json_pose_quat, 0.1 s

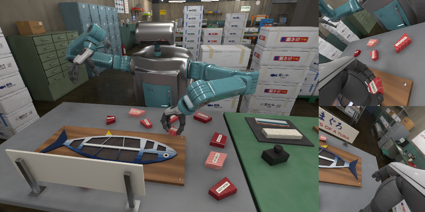R 460 -253 239, 0 0 -100, 94 -35 0, 96, tips 15 -12 123, 21 106 124, 4 106 125. L 520 221 87, 0 0 -100, 31 95 0, 32, tips 15 -22 124, 21 -69 126, 4 -69 125. Base. Camera 1042 372 492, -81 -33 -48, -37 93 -2
{"right": {"position": [0.460, -0.253, 0.239], "rotation": [0.001, -0.822, -0.570, 0.000], "gripper": 0.096, "thumb": [0.015, -0.012, 0.123], "index": [0.021, 0.106, 0.124], "middle": [0.004, 0.106, 0.125]}, "left": {"position": [0.520, 0.221, 0.087], "rotation": [0.001, -0.157, -0.988, 0.000], "gripper": 0.032, "thumb": [0.015, -0.022, 0.124], "index": [0.021, -0.069, 0.126], "middle": [0.004, -0.069, 0.125]}, "base": [0.000, 0.000, 0.000]}

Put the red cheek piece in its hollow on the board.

{"left": {"position": [0.548, 0.203, 0.085], "rotation": [-0.003, -0.023, -1.000, 0.000], "gripper": 0.016, "thumb": [0.016, -0.026, 0.124], "index": [0.021, -0.067, 0.125], "middle": [0.004, -0.067, 0.125]}}
